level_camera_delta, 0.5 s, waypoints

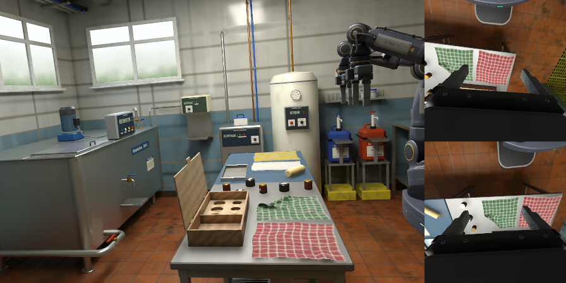R 583 102 1511, 0 100 0, -12 0 -99, 110. L 500 84 1175, 0 100 0, -12 0 -99, 110. Base. Camera 1433, -1 15 99, 100 8 0

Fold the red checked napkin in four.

R502499499500500500500 L502499499500500500500 B546479497
